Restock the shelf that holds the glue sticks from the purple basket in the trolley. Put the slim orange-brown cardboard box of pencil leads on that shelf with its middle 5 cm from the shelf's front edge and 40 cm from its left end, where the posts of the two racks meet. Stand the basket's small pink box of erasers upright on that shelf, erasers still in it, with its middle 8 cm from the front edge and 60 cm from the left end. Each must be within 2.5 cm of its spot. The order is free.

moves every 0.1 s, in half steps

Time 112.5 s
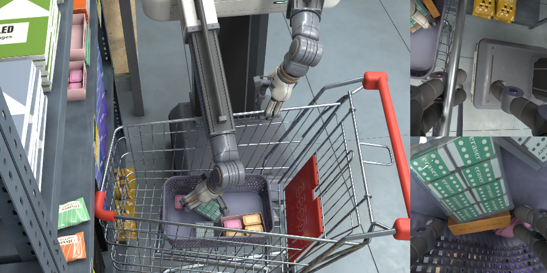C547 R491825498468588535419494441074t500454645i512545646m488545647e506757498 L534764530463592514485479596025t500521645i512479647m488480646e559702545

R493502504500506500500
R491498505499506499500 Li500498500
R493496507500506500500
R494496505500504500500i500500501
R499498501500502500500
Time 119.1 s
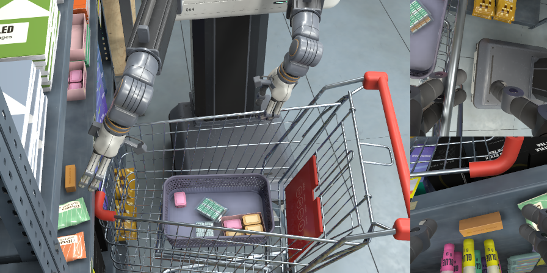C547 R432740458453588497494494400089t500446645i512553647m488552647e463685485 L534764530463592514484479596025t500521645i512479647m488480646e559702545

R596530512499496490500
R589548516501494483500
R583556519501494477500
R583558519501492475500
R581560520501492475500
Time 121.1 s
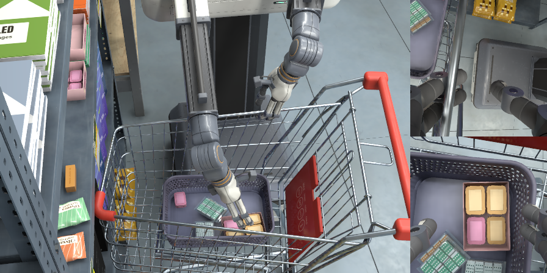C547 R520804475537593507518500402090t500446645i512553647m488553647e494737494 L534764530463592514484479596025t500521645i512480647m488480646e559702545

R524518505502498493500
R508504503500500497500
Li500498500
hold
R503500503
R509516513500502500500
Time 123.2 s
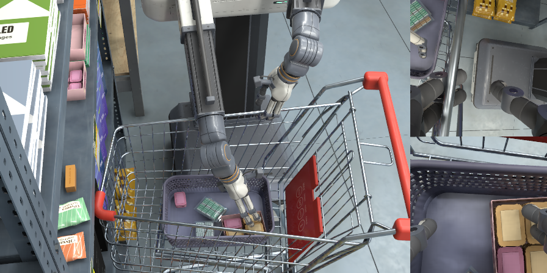C547 R527818489540591505514499401094t500446645i512553647m488561646e499749507 L534764530463592514484479596025t500521645i512480647m488480646e559702545

R492488477m500481502
R489488461501500499500m500496501
R487490460m500506500
R490494466m500508499
R494496479499500501500m500506499
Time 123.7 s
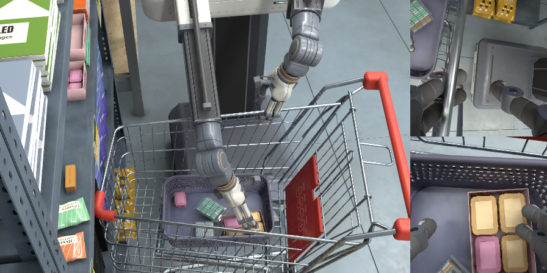C547 R525816480541591506514501401089t500446645i512553647m488549648e496748498 L534764530463592514484479596025t500521645i512480647m488480646e559702545

hold
hold
Rm500501500
R500498500
R497504494493498498500
R493512490487498498500
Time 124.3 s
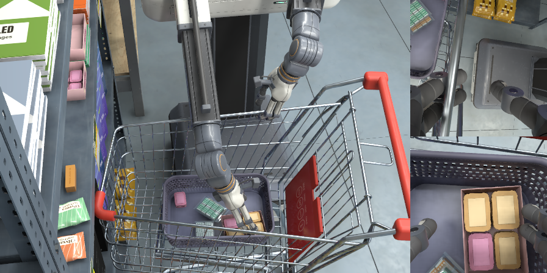C547 R524817479541591504515498401090t500446645i512553647m488552647e496748498 L534764530463592514484479596025t500521645i512480647m488480646e559702545

R495516491487498498500
R497518494492498500500
R499516499
R500510503497500500500
R500504508
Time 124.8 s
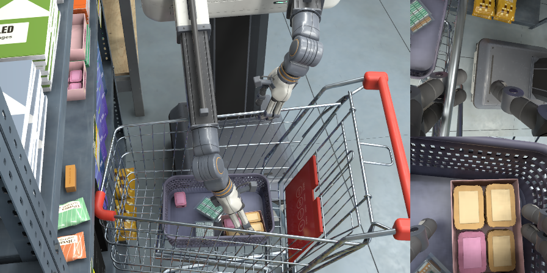C547 R523821477541591499516491402091t500446645i512553647m488555647e495752500 L534764530463592514484479596025t500521645i512480647m488480646e559702545

R501500516 Li500498500
R501500518
R499500520m500496500
R499500520m500495500
R499498517503500500500m500494500
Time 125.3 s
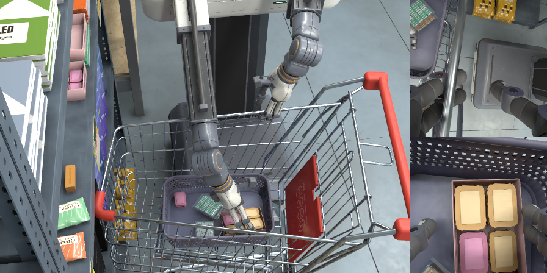C547 R523821481541591498516491402091t500446645i512553647m488556646e494752504 L534764530463592514484479596025t500521645i512480646m488480646e559702545

R503490506506500500500m500494501
R503484494507500502500
R505480487510500502500m500496501
R505480485513500502500m500501500
R505488490510500502500
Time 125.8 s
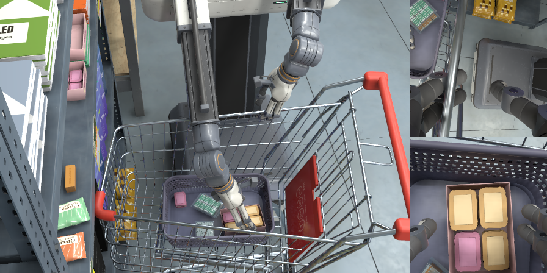C547 R523818480540591505516498401089t500446645i512553647m488550647e495749499 L534764530463592514484479596025t500521645i512480646m488480646e559702545

R503494497m500503500
hold
hold
R499512501
R497524503
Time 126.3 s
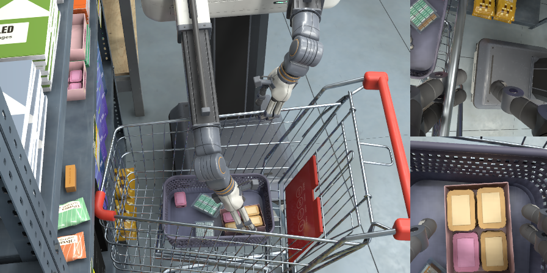C547 R523820480540591507516500401090t500446645i512553647m488553647e496750498 L534764530463592514484479596025t500521645i512480646m488480646e559702545

R500526503
R501518501
R501514501
R500510503
hold
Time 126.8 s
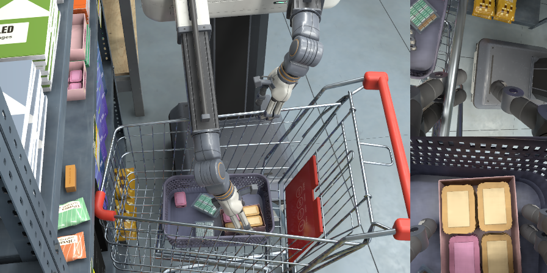C547 R523824480540591507516500401090t500446645i512553647m488553647e496755498 L534764530463592514484479596025t500521645i512480646m488480646e559702545

R500500500
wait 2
R501498501t500505500i500496500m500497500
R501500501t500513500i500489500m500489500 Li500498501
Ri500489500m500489500
R501500501i500490500m500490500
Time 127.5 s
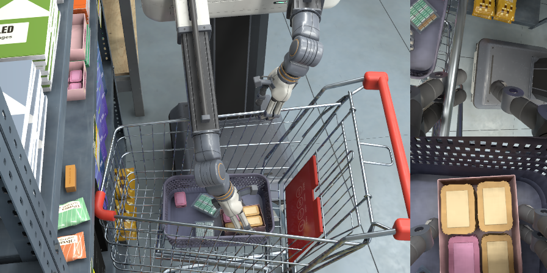C547 R523825480540591507516500401075t500454646i512546647m488546647e496756497 L534764530463592514484479596025t500521645i512479647m488480646e559702545

R501500501t500498500i500501500m500501500
Rt500503500i500498500m500498500
Rt500507500i500495500m500495500
R499498501
R499490501t500511499i500490499m500490499
R500480500t500511499i500489499m500489499
R500464500
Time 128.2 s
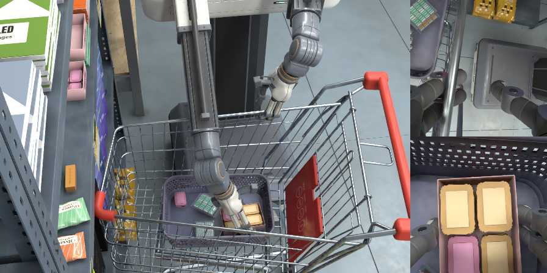C547 R523823480540591506516500401073t500455646i512544646m488544646e496754498 L534764530463592514484479596025t500521645i512479647m488480646e559702545

R499450501t500512499 Li500498500
R494436503
R493430504
R493432504
R491442502
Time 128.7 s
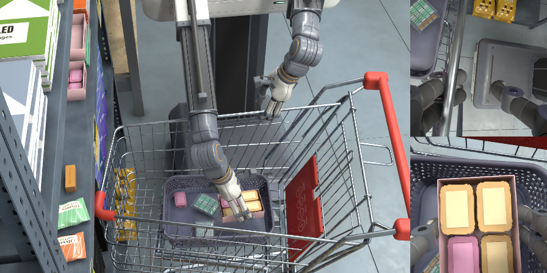C547 R522806481540591506516500401072t500455646i512544646m488544646e494741499 L534764530463592514484479596025t500521645i512480647m488480646e559702545

R494466503
hold
hold
hold
R496486501500508500500
R491472502500518500500
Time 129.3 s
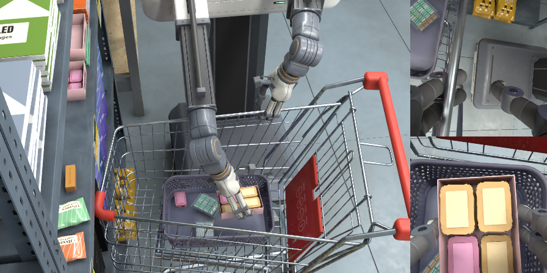C547 R521804481540591506515500401072t500455646i512544646m488544646e493736500 L534764530463592514484479596025t500521645i512480647m488480646e559702545

R486462505499526499500
R483458505499530499500
R480452505500534500500
R479448503500536500500
R477448505500536500500
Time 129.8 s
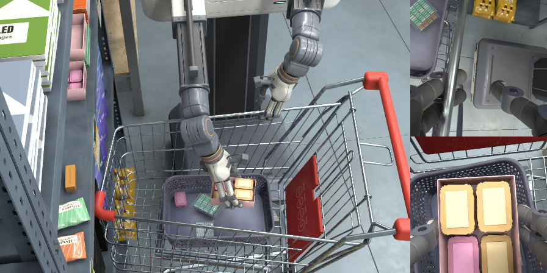C547 R516792481541591494485500401072t500455646i512544646m488544646e489727508 L534764530463592514484478596025t500521645i512480647m488480646e559702545

R474448505500536500500
R472448505500538500500
R469448504500538500500
R467446506500536500500
R464446506500536500500
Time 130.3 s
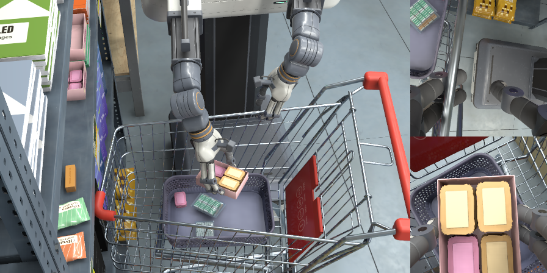C547 R508779482536591480452500412072t500455646i512544646m488544646e484715518 L534764530463592514484478596025t500521645i512480647m488480646e559702545

R462444506500538500500
R459444505500538500500
R455444504499536501500
R452444504499536501500
R446442504500536500500
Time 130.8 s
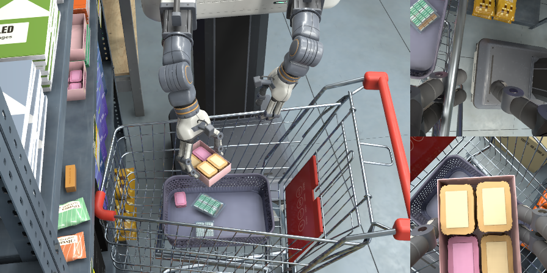C547 R495764482527591469425500434072t500455646i512544646m488544646e479703526 L534764530463592514484478596025t500521645i512480647m488480646e559702545

R442440505500536500500
R435440506500538500500
R429438506500538500500
R422438504500536500500
R418438505499536501500
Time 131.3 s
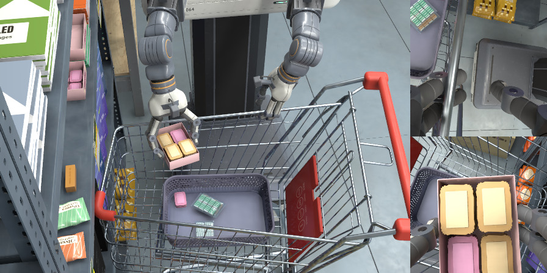C547 R476749483516591461407501463072t500455646i512544646m488544646e470690532 L534764530463592514484479596025t500521645i512479647m488480646e559702545

R419442507499538501500
R423448508499538501500
R429456511500536500500 Li500499500
R434462512500536500500
R440468512499536501500
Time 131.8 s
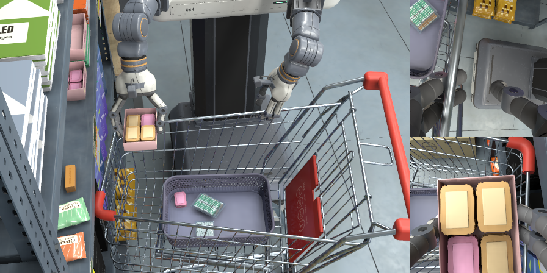C547 R457737485503591458400501494072t500455646i512544646m488544646e460681536 L534764530463592514484478596025t500521645i512480647m488480646e559702545

R444472513499538501500
R448476515499538501500
R450482516499536501500 Li500498500
R454486518499536501500
R460490518499536501500
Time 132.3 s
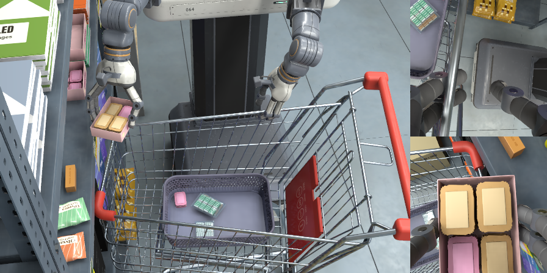C547 R442731488488590458404501528072t500455646i512544646m488544646e456677538 L534764530463592514484478596025t500521645i512480646m488480646e559702545

R462494518500538503500
R464496520500538503500
R468498521499536501500
R469502523499536501500
R471506522499536501500
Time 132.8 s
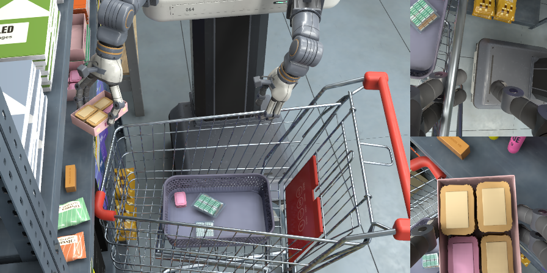C547 R430731494472590465422500562072t500455646i512544646m488544646e455677540 L534764530463592514484478596025t500521645i512480646m488480646e559702545

R474508522499536501500 Li500498501
R475508523499538501500
R475508523500538500500
R474508522501536501500
R471510522500536503500
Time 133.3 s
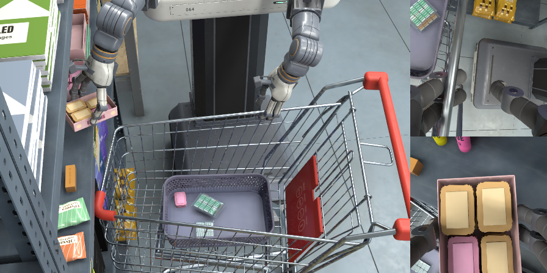C547 R422734500462589476447500585072t500455646i512544646m488544646e454680539 L534764530463592514484479596025t500521645i512479647m488480646e559702545

R468510521500536503500 Li500499500
R467510523500536503500
R465512521499538501500
R462512518499536501500
R453514514501528501500
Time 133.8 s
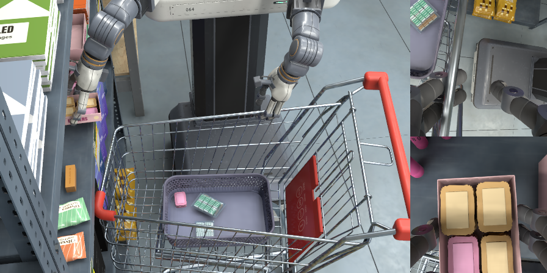C547 R412738505454588490479500598072t500455646i512544646m488544646e449684535 L534764530463592514484479596025t500521645i512480647m488480646e559702545

R447518508501520501500
R456524503
R469526499
R484520501
R493514501
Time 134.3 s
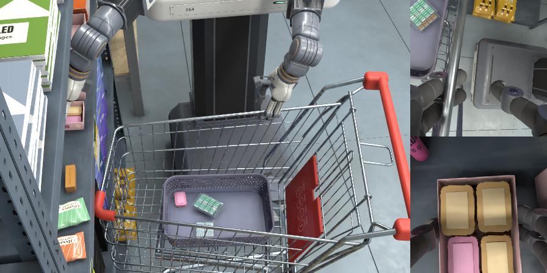C547 R402745506453588495488499599072t500455646i512544646m488544646e441689533 L534764530463592514484479596025t500521645i512480647m488480646e559702545

R501508501
R503506500
R503504500
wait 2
Rt500506500i500495500m500495500
R504500502t500499500i500499500m500500501
Rt500498500i500502500m500502500
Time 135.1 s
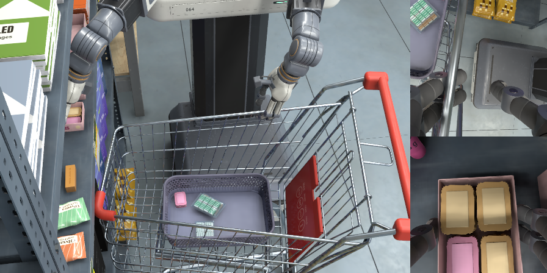C547 R401747506453588495488499599074t500454646i512545647m488544646e441690532 L534764530463592514484479596025t500521645i512479647m488480646e559702545

Rt500498500i500503500m500503500
R504498502t500497500i500504500m500504500 Li500499501
R507496502t500495500i500505500m500506500
R515486502m500507500
R528476504t500498500m500504500
R545466507m500501500
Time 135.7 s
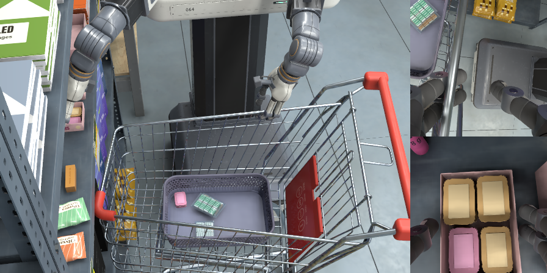C547 R405745506453588495488499599086t500448646i512550647m488552646e443689533 L534764530463592514484479596025t500521645i512480647m488480646e559702545

R560458509 Li500499500
R576456509503502494500
R586460510505502487500
R590486515507502478500
R591512519510502472500
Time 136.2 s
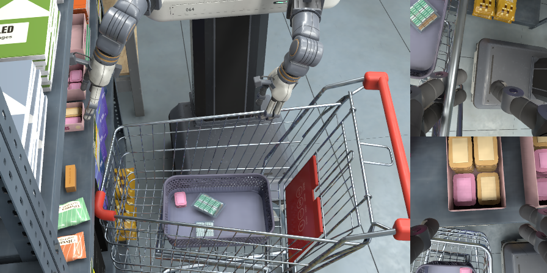C547 R425736509461592498489498599086t500448646i512551647m488552646e456680535 L535764530463592514484479596025t500521645i512480647m488480646e559702545

R591530522511502468500 Li500498499
R588538525511502468500
R581540523510502472500
R574540521508502473500
R559536516507502478500
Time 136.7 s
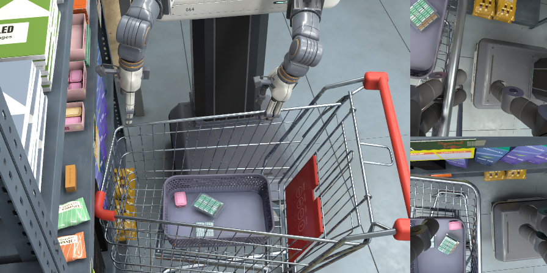C547 R448747515486599507489491599086t500448646i512551647m488552646e462685536 L534764530463592514484478596025t500521645i512480646m488480646e559702545

R542530513505502485500 Li500499501
R524516508503502492500
hold
hold
hold
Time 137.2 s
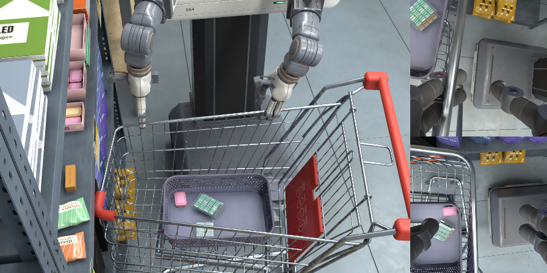C547 R454751517493599510489490599086t500448646i512551647m488552646e463688536 L534764530463592514484479596025t500521645i512480647m488480646e559702545

R500508500499500499500t500505500i500495500m500494500 L506500497500500497500t500495500i500504500m500504500
R501518501500500497500 L505498493499500496500i500505500
R501522501500500497500i500495500m500494500 L506498492496498496500t500495500m500504500
R503522500i500495500m500494500 L506496492496498496500t500495500i500505500m500504500
R503522500497500497500t500501500i500495500m500494501 L503496492496500496500t500495500i500505500m500504500
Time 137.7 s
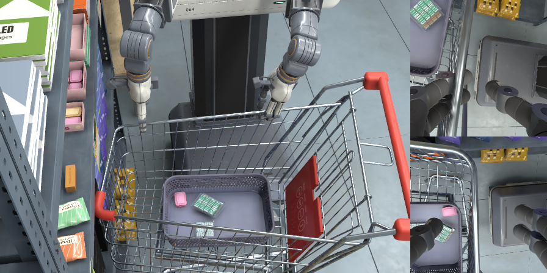C547 R454757517495599509489490599074t500453646i512545647m488544646e462692536 L535764528466593513484481597013t500515645i512486646m488484646e558701545

R503522500499500496500t500502500i500495500m500494500 L503496492496500496500t500495500m500504500
R501522499499502496500t500503500i500495500m500495500 L503496492496500496500t500495500i500505500m500504500
R501522499t500503500i500495500m500495500 L503496492496500496500t500495500i500499500m500504500
R503522500500500497500t500504500i500495500m500495500 Lt500495500i500499500m500504500
R503518500500500497500t500505500i500495500m500495500 Lt500495500m500505500
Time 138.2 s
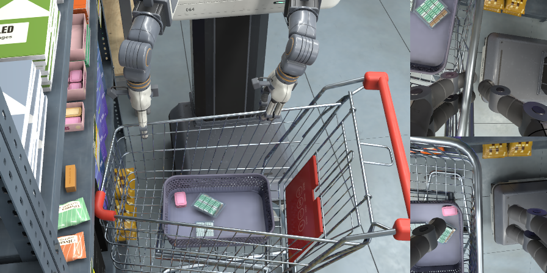C547 R455763516499600509490491599065t500456646i512538647m488537646e461697536 L535764526469594510484484597002t500508646i512490646m488489646e557700544

R501510501t500505500i500495500m500495500 Lt500497500m500505500
Rt500505500i500495500m500495500 Lm500505500
Rt500505500i500495500m500495500 Lt500497498i500502499m500502499
Rt500505500i500495500m500495500 Lt500487493i500510496m500509495
Rt500505500i500495500m500495500 Lt500477486i500518492m500516491
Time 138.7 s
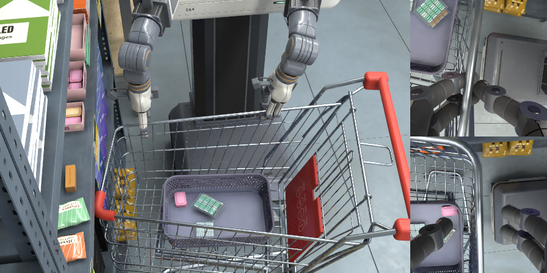C547 R455764517499600509490491599049t500464646i512531647m488530647e461698535 L535764526469595510484484597000t500501643i512492645m488495645e557700544

Rt500505500i500495500m500495500 Lt500472480i500523488m500522487
Rt500505500i500495500m500495500 Lt500479486i500518491m500518490
Rt500505500i500495500m500495500 Lt500489493i500511495m500511495
Rt500505500i500495500m500495500 Lt500484489i500515492m500516492
Rt500505500i500495500m500495500 Lt500479485i500519489m500520489
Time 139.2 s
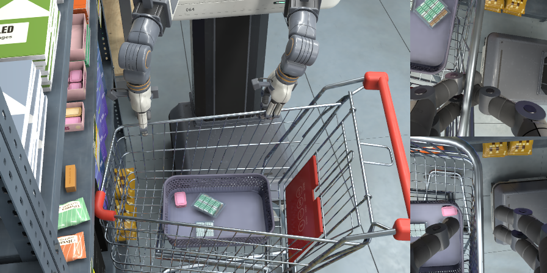C547 R455764516499600509490491599035t500471646i512524647m488523646e461698535 L535764526469595510484484597000t500496641i512495644m488497644e557700544

Rt500505500i500495500m500495500 Li500520489
Rt500505500i500495500m500495500
Rt500505500i500495500m500495500 L501494501497500500500
Rt500505500i500495500m500495500
Rt500505500i500495500m500495500
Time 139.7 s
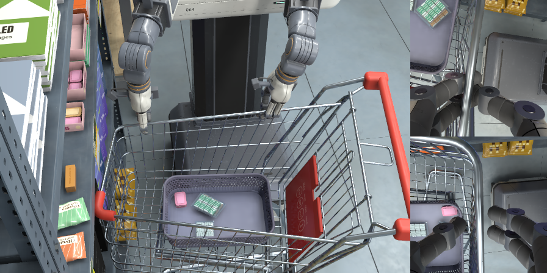C547 R455764516499600509490491599021t500479646i512517647m488516647e461698535 L535764526469595509484485597000t500496641i512495644m488498644e557700545

Rt500505500i500495500m500495500
Rt500505500i500495500m500495500
Rt500505500i500495500m500495500
Rt500505500i500495500m500495500
Rt500505500i500495500m500499500
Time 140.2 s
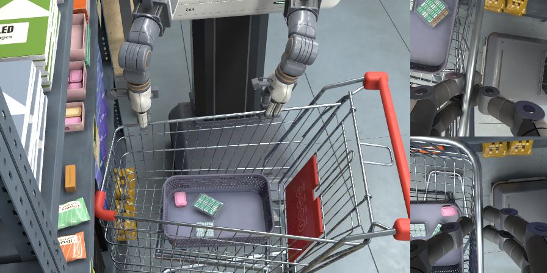C547 R455764517499600509490491599008t500486646i512511647m488511647e461698535 L535764526469595509484485597000t500496641i512495644m488498644e557700545

Rt500505500i500500499m500501500
Rt500505500i500500499m500501499
R503500500t500504498i500495498m500495498 L504496502
R507498502t500515492i500484494m500484494 L510496502
R514498503t500525484i500475488m500476488 L515494502
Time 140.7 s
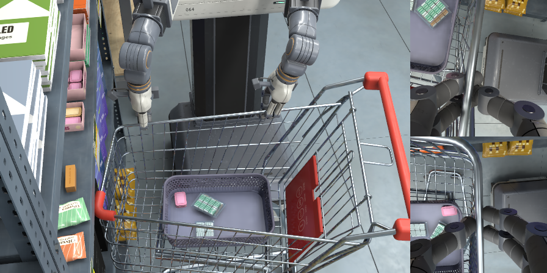C547 R455764517499600509490491599003t500490645i512510647m488510646e461698535 L536764526469595509484485597000t500495641i512497644m488498644e557700545

R523498501t500529481i500472486m500473486 L522494504
R528496498 L530494503
R531496496 L532494503500498500500
R533496491499498499500i500472485 L534494501
R533496486t500527483 L534494498500498500500m500520489
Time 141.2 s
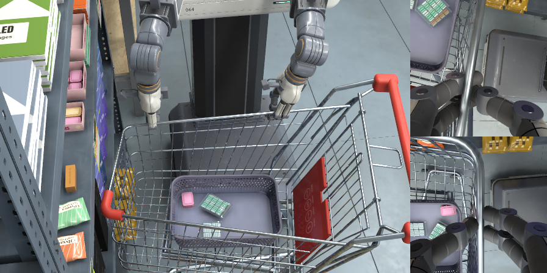C547 R462764516499600510489490599002t500492644i512511647m488510647e466698535 L542764525469595509483485597000t500494640i512496644m488498644e561700544

R531496477497496500500 L533494494
R528496469497496500500 L527494488499496501500
R521496461499496499500 L523494484
R514498457499496499500 L514494479499496499500
R509498454497496500500 L508494476499494499500
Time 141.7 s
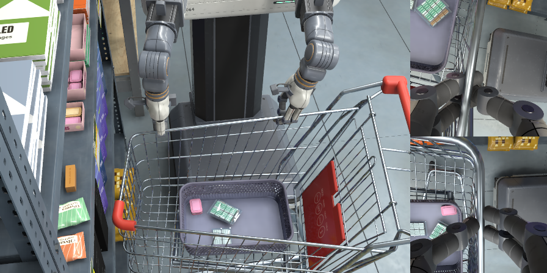C547 R466764508499600509486491599001t500492644i512511647m488510647e470698528 L547764520469595509480485597000t500494640i512497644m488498644e565701540

R505498452497494500500t500525484i500470484m500472485 L504494475
R503498453 L502494473499496501500
R502498452499496499500 L501494472499494501500
R499498452499494499500 L498494472t500480485
R496498452497494500500 L497494470497496500500
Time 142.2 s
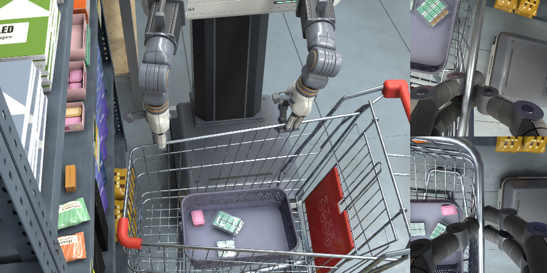C547 R467764498499600509482491598001t500492644i512511647m488510647e470699517 L547764513468594507476484596000t500495641i512497644m488499644e566701533

R498498453499496501500 L495494472499496499500
R496498455499496501500 L496494469500494500500i500518490
R496498455497496500500 L496494469
R496498455499496499500 L494494470497496500500t500479484
R496498457500494500500 L494494473497496500500
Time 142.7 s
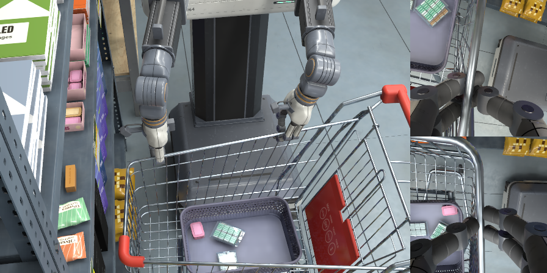C547 R466764487499600509479491597001t500492644i512511647m488510647e469699506 L545764505468595506472484595000t500495641i512498644m488499644e564701526

R496498463 L495494474499496501500
R497498467497496500500 L497494479499496501500
R498498472 L498494480
R497498476 L498494483497498500500
R498498480500498500500 L499494487
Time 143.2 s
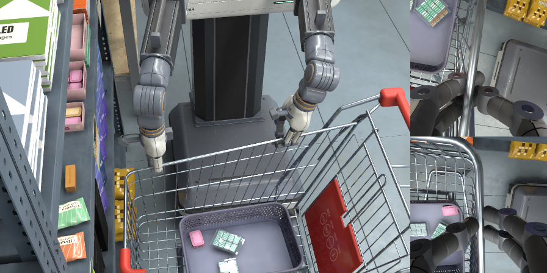C547 R465764478498600509476491597001t500492644i512511647m488510647e468699499 L543764500468595505469484594000t500495641i512498644m488499644e563701521

R498498486t500525485i500471483m500472484 L499494490
hold
R500498497 Lt500478483i500516491
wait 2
Rt500516492i500482492m500482492 Lt500486491i500510495m500512494
Rt500503499i500497499m500497499 Lt500498498i500502499m500502499
Rt500499500i500501500m500501500 Lt500501500i500499500m500499500
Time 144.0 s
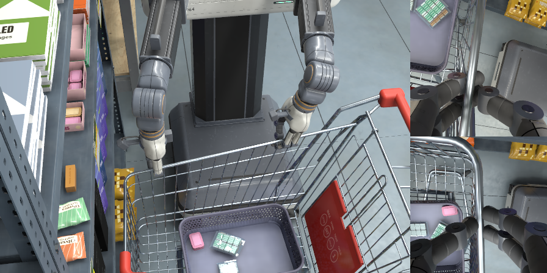C547 R465764477498600509475491596003t500491644i512511647m488510647e468699497 L543764499468595505469485594000t500496642i512498644m488498645e563701520

Rt500498500i500502500m500502500 Lt500507501i500495500m500496500
Rt500497499i500503499m500503499 Lt500518503i500485502m500487501
Rt500493500i500506499m500506499 Lt500522503i500479502m500480501
Rt500484501i500515499m500515499 Lt500535505i500471503m500473502
Rt500477501i500521499m500522499 L503496503t500531502i500467501m500474501
